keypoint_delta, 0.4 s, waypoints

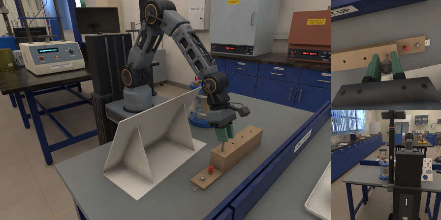R 201 372 625, 20 95 -23, -74 0 -67, 24. Base. Camera 1334, -1 39 92, 100 3 0

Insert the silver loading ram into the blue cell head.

R500417513495501498509501506 B500500500
